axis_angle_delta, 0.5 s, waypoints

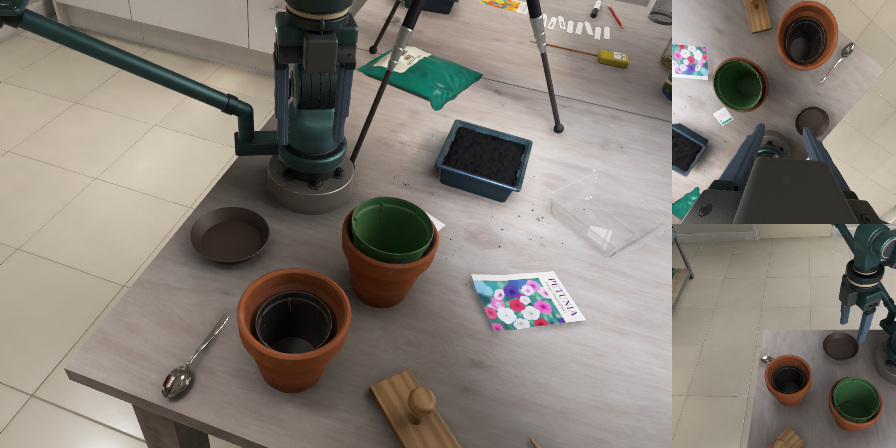R 189 -37 247, 0 0 -100, 0 -100 0, 55. Camera 719 -128 613, -70 18 -69, 17 98 8

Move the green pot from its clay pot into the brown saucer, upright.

position: 5.0 5.0 -8.2; rotation: 0.89 0.00 0.46 10.7; gripper: 1.5
